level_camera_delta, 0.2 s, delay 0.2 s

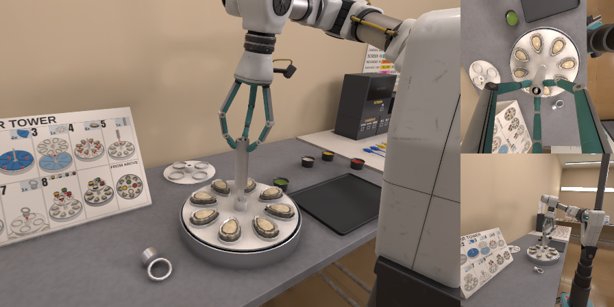R 32 204 550, -11 99 10, -20 8 -98, 26, tips 0 -19 198, 17 10 199, -17 10 199. Base. Camera 1253, 1 38 92, 100 -1 0

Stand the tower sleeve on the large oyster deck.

R500541500500500500485t500503500i495497499m504497499 B500500500
